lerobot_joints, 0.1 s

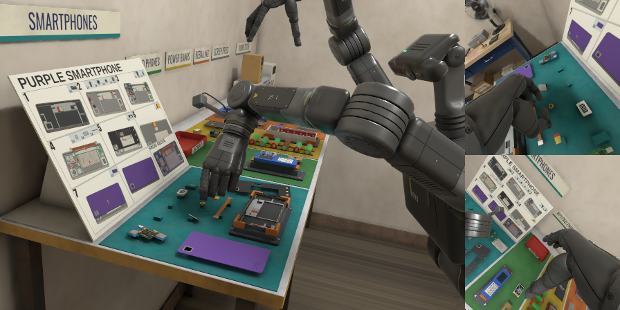R joints 160 23 -85 65 -82 105 -136, 530 -131 341, 0 0 -100, 100 0 0, 96, tips 15 -12 123, 21 106 124, 4 106 125, -13 107 122, -28 104 102. L joints 139 13 -116 76 91 -101 133, 645 139 27, 15 -3 -99, -21 -98 -1, 8, tips 18 -31 107, 18 -63 108, 7 -44 74, -10 -41 65, -21 -39 59. Torso joints 94. Base. Camera 601 900 386, 0 -95 -32, -100 -3 9
{"right_j1.pos": 160.0, "right_j2.pos": 23.2, "right_j3.pos": -85.3, "right_j4.pos": 65.5, "right_j5.pos": -81.9, "right_j6.pos": 104.9, "right_j7.pos": -136.0, "right_grip.pos": 100, "right_thumb_x.pos": 14.9, "right_thumb_y.pos": -12.0, "right_thumb_z.pos": 123.1, "right_index_x.pos": 21.1, "right_index_y.pos": 105.7, "right_index_z.pos": 124.2, "right_middle_x.pos": 3.9, "right_middle_y.pos": 106.3, "right_middle_z.pos": 125.3, "right_ring_x.pos": -12.6, "right_ring_y.pos": 106.7, "right_ring_z.pos": 121.6, "right_little_x.pos": -28.2, "right_little_y.pos": 104.4, "right_little_z.pos": 102.2, "left_j1.pos": 139.1, "left_j2.pos": 12.6, "left_j3.pos": -116.2, "left_j4.pos": 75.5, "left_j5.pos": 90.8, "left_j6.pos": -100.9, "left_j7.pos": 133.3, "left_grip.pos": 8, "left_thumb_x.pos": 17.8, "left_thumb_y.pos": -30.9, "left_thumb_z.pos": 106.6, "left_index_x.pos": 17.6, "left_index_y.pos": -63.3, "left_index_z.pos": 108.3, "left_middle_x.pos": 6.6, "left_middle_y.pos": -43.7, "left_middle_z.pos": 74.3, "left_ring_x.pos": -10.2, "left_ring_y.pos": -40.8, "left_ring_z.pos": 64.8, "left_little_x.pos": -21.1, "left_little_y.pos": -38.7, "left_little_z.pos": 59.5, "t1.pos": 94.2, "forward.pos": 0.0, "left.pos": 0.0, "turn_left.pos": 0.0}

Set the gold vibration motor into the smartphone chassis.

{"right_j1.pos": 160.0, "right_j2.pos": 23.2, "right_j3.pos": -85.3, "right_j4.pos": 65.5, "right_j5.pos": -81.9, "right_j6.pos": 104.9, "right_j7.pos": -136.0, "right_grip.pos": 100, "right_thumb_x.pos": 14.9, "right_thumb_y.pos": -12.0, "right_thumb_z.pos": 123.1, "right_index_x.pos": 21.1, "right_index_y.pos": 105.6, "right_index_z.pos": 124.3, "right_middle_x.pos": 3.9, "right_middle_y.pos": 106.3, "right_middle_z.pos": 125.3, "right_ring_x.pos": -12.6, "right_ring_y.pos": 106.7, "right_ring_z.pos": 121.6, "right_little_x.pos": -28.2, "right_little_y.pos": 104.3, "right_little_z.pos": 102.2, "left_j1.pos": 138.4, "left_j2.pos": 12.4, "left_j3.pos": -116.4, "left_j4.pos": 75.6, "left_j5.pos": 90.2, "left_j6.pos": -100.2, "left_j7.pos": 133.9, "left_grip.pos": 8, "left_thumb_x.pos": 17.7, "left_thumb_y.pos": -30.3, "left_thumb_z.pos": 106.5, "left_index_x.pos": 17.5, "left_index_y.pos": -63.1, "left_index_z.pos": 108.2, "left_middle_x.pos": 6.6, "left_middle_y.pos": -43.8, "left_middle_z.pos": 74.5, "left_ring_x.pos": -10.2, "left_ring_y.pos": -40.8, "left_ring_z.pos": 65.5, "left_little_x.pos": -20.7, "left_little_y.pos": -38.7, "left_little_z.pos": 59.5, "t1.pos": 94.3, "forward.pos": 0.0, "left.pos": 0.0, "turn_left.pos": 0.0}
